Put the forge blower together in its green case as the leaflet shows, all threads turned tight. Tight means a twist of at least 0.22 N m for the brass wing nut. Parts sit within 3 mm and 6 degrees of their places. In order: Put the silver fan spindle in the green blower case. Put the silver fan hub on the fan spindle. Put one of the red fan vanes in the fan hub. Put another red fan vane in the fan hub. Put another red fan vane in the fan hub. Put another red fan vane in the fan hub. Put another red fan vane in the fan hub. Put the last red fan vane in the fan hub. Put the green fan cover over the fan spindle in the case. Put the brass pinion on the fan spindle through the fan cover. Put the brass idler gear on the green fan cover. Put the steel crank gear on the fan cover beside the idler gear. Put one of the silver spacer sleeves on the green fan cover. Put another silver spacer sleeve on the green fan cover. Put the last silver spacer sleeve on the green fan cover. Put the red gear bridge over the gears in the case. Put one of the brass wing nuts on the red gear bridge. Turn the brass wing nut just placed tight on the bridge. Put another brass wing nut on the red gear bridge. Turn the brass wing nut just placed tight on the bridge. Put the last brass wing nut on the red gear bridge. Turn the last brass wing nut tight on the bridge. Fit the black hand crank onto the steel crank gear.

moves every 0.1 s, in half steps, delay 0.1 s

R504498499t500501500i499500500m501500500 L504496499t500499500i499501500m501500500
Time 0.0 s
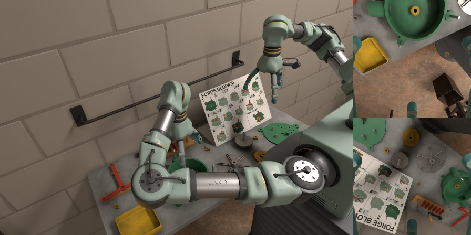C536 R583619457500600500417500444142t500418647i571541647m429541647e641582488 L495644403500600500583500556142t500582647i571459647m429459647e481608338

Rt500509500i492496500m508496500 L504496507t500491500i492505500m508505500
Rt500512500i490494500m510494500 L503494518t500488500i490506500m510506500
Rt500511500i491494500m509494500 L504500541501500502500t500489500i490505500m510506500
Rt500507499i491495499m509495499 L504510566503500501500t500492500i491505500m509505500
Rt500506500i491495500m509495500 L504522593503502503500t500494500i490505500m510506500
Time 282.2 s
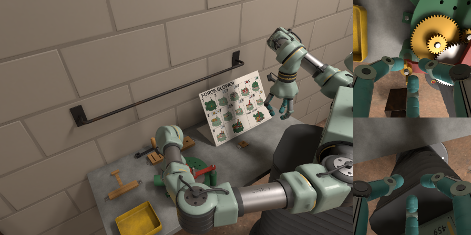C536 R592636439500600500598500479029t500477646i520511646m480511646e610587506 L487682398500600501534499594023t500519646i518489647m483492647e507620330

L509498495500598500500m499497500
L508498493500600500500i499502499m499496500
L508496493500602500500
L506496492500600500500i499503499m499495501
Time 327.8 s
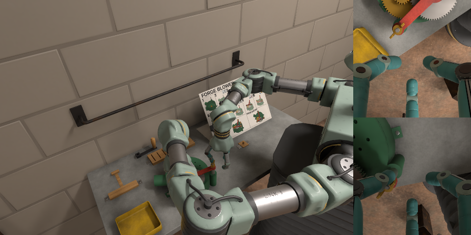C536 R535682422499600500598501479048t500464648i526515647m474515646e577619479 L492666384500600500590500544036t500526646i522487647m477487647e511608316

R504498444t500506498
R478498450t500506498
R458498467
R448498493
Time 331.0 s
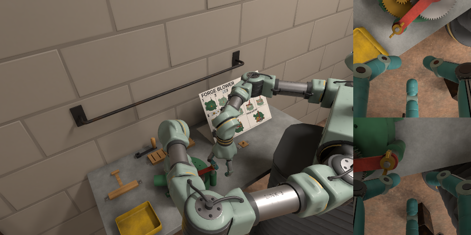C536 R534683413500600500598500478042t500473646i526515647m474515646e573620471 L492666384500600500590500544036t500526646i522487647m477487647e512608316

R473498542t500496501
R489498539t500495501
R496498526t500495501
R492496507t500496501
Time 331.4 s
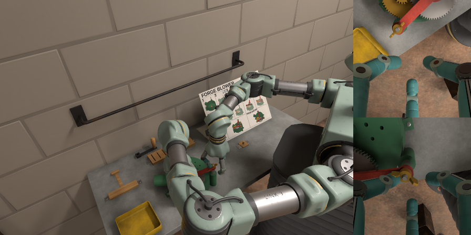C536 R528683417499600500598501479044t500471646i526515647m474515646e573619472 L492666384500600500590500544036t500526646i522487647m477487647e512608316

R484494495
R484494490
Rt500501500
hold
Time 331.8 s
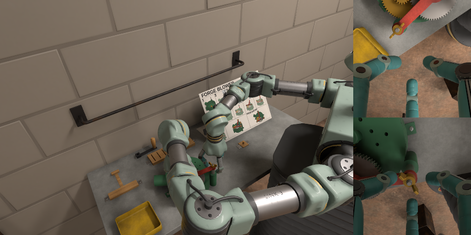C536 R526682418500600500598501479046t500468647i526515647m474515646e573619470 L492666384500600500590500544036t500526646i522487647m477487647e511608316

hold
hold
R504496501t500509500i492496500m507496500
R504494501t500503499i497498499m503498499
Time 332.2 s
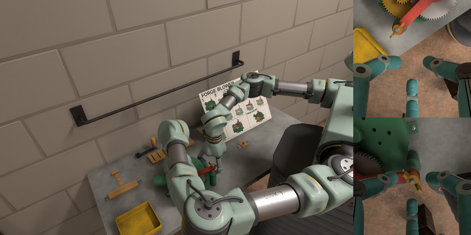C536 R526682417500600500598501479045t500469647i526515647m474515646e573619470 L492666384500600500590500544036t500526646i522487647m477487647e511608316

R504494501498504501500t500510496i487493495m512493495
R504494501498508501500t500505500i496497500m504498500
R503496501498516501500t500502501i498499501
R503496501500522500500t500501502i500500502m500500503
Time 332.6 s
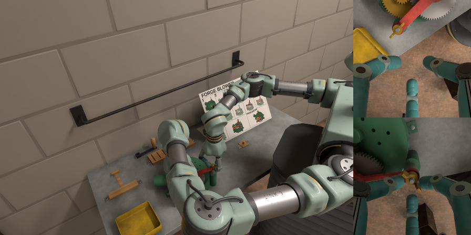C536 R526682417499600500597501476025t500479646i517510645m482510645e573618470 L492666384500600500590500544036t500526646i522487647m477487647e512608316

R500498500500530500500t500504499i495497498m504497499
R500498500500538500500t500512495i485491492m515491492
R497498499500548500500t500503499i497498499m504498498
R497496499500558500500t500505498i493496497m506497497
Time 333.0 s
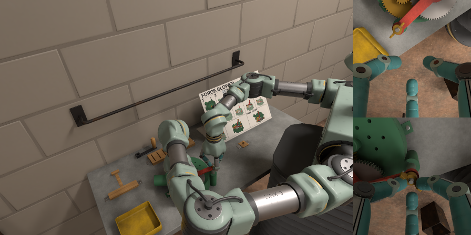C536 R526682417500600500592500461011t500485644i513507644m490506642e573619470 L492666384500600500590500544036t500526646i522487647m477487647e512608316

R496496499500568500500t500494504i505503503m492505505
R496496501500574500500t500493504i505503503m493504504
R494498502500582500500t500492504i505504503
R495498504500586500500t500494502e498528492
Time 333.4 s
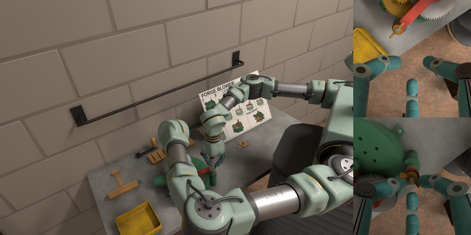C536 R525682417500600500572500431022t500481647i518509647m485509646e572621469 L492666384500600500590500544036t500526646i522487647m477487647e512608316

R495498506500592500500i501502500
R498498507500594500500
R499498509500596500500t500498500i498500499
R499498509500596500500i498499499
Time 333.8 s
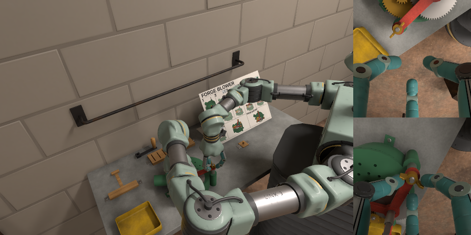C536 R523682417500600500531500405026t500479648i519512648m483510647e572625469 L492666384500600500590500544036t500526646i522487647m477487647e511608316

R500498508500596500500i498498499
R500498508500594500500t500498500i498498499
R503498510500590500500t500499500i497498499
R505498509502586499500
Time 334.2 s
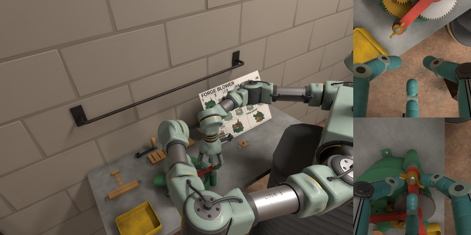C536 R522682419500600500480500402026t500479647i520511647m483510647e572628469 L492666384500600500590500544036t500526646i522487647m477487647e511608316

R507496508502578499500i495498498
R508498506500572500500i494498498
R508496504500564500500i493498498
R508496504500554500500i492498497
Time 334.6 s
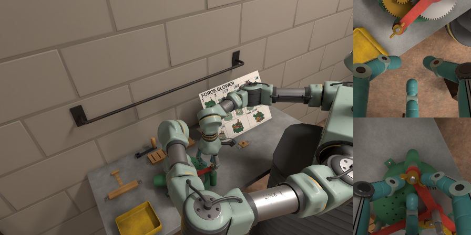C536 R522682420500600501442500419026t500480646i521510648m483510647e573630469 L492666384500600500590500544036t500526646i522487647m477487647e511608316

R509498501500536500500i491498497
Ri489498497
Rt500498501i487498496
R508498498499504498500i486498496
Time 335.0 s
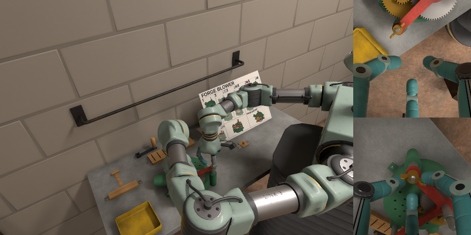C536 R522682421499600501427500431026t500481646i523510648m483510647e573632469 L492666384500600500590500544036t500526646i522487647m477487647e512608316

Rt500498501i485498495
Ri484498495
hold
Rt500493501i487500495m496502500
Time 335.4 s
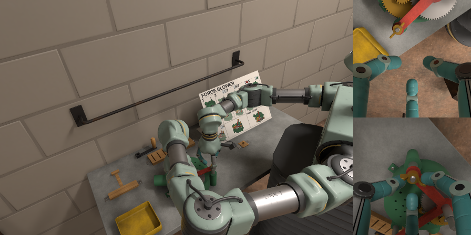C536 R522682421500600500427500432026t500481647i522510648m483510647e573632469 L492666384500600500590500544036t500526646i522487647m477487647e512608316

R508496498t500490501i489502495m494503500
Rt500489500i489502494
Rt500489501
Rt500489502i489503495
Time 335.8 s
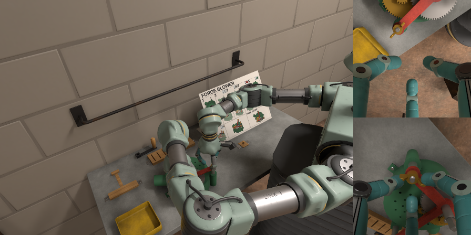C536 R522682421500600500427500432032t500478645i522510646m478512647e573632469 L492666384500600500590500544036t500526646i522487647m477487647e512608316

Rt500489502 L504496501
Rt500489503i490504497
Rt500489503
R508490498t500492502i494503498m501499499
R503476501t500507498i497498499m506497498
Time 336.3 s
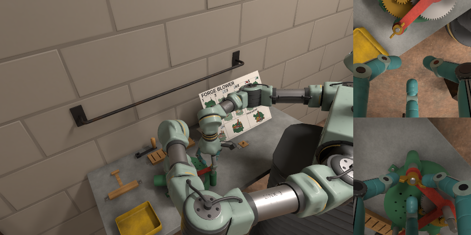C536 R523682420501600500427501432038t500468647i520513645m477513647e573632469 L492666384500600500590500544036t500526646i522487647m477487647e512608316

R499464504t500514496i494494497m510494496
R503460518t500517495i488491495m515492494
R509462535t500511496i490494496m510494495
R516470564t500494503i508505504m491506504
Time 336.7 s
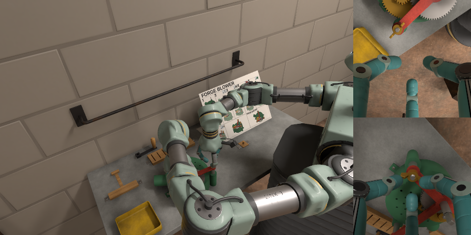C536 R523678421500600500426500432019t500480644i515508643m487507643e573629469 L492666384500600500590500544036t500526646i522487647m477487647e512608316

R521476588t500490504
R523482608m488507505
R525484620e545496582
R526486624
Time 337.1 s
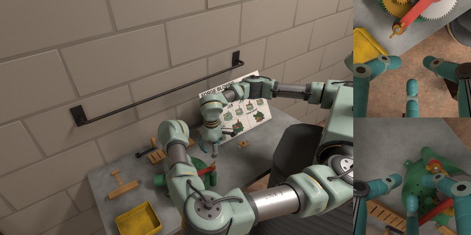C536 R525674432500600500426500432033t500475646i521512646m480512646e577626479 L492666384500600500590500544036t500526646i522487647m477487647e511608316

R528488621
R524490610
R522494596
R516502572
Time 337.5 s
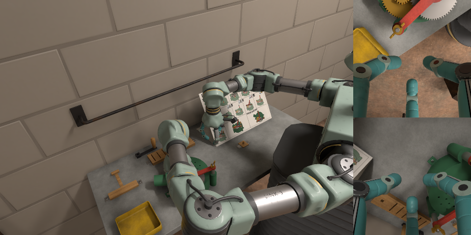C536 R529673451500600500426500432036t500474647i522513647m478513647e585626492 L492666384500600500590500544036t500526646i522487647m477487647e511608316

R514508552
R510508531
hold
hold
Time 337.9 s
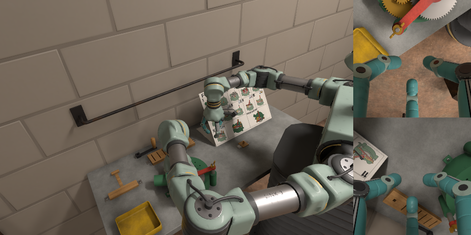C536 R531674461500600500426500432036t500474647i522513647m478513647e590626498 L492666384500600500590500544036t500526646i522487647m477487647e512608316

hold
hold
B500502498
B500508491
R502498499 B500516480
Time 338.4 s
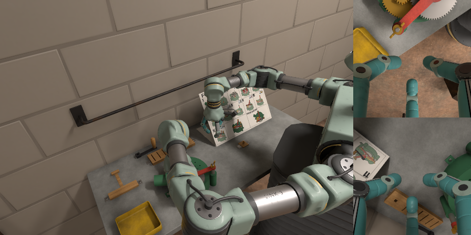C536 R531674462500600500426500432036t500474647i522513647m478513647e590626498 L492666384500600500590500544036t500526646i522487647m477487647e511608316

B501525469
B501534459
B502543450
B502549441
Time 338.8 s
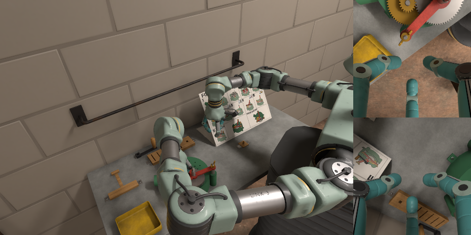C536 R532674463500600500421500439036t500474647i522513647m478513647e594626494 L487666389500600500593500536036t500526646i522487647m477487647e500608319

B503555433
B504560427
B504564423
B504566420
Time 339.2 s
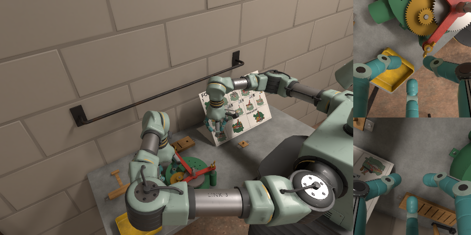C536 R534674463500600500411500454036t500474647i522513647m478513647e601626482 L476666399500600500598500518036t500526646i522487647m477487647e476608328

B505567418
B506568417
B505567419
B504565421
